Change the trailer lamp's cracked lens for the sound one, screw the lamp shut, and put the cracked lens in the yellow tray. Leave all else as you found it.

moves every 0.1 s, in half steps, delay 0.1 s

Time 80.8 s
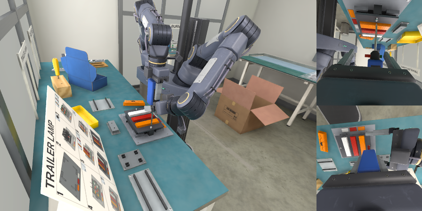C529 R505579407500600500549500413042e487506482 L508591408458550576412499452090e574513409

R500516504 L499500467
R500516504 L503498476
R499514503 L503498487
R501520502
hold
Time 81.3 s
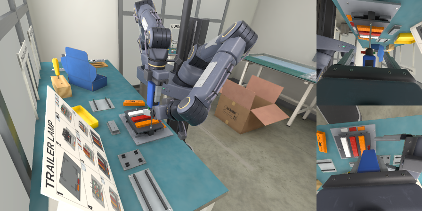C529 R505581407500600500549500413042e487506482 L508591402458550576412499452090e573516408

hold
R499520503
hold
hold
hold
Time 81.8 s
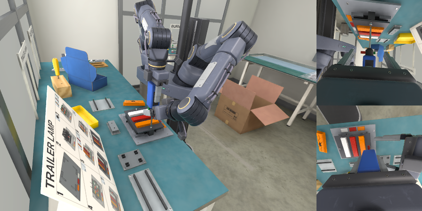C529 R505582407500600500549500413042e487507481 L508592402458550576412499452090e572516407

hold
L499496503
hold
hold
hold
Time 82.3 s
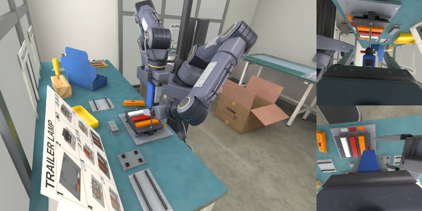C529 R505582407500600500549500413042e487507481 L508591402458550576412499452090e572516407

hold
hold
hold
hold
hold
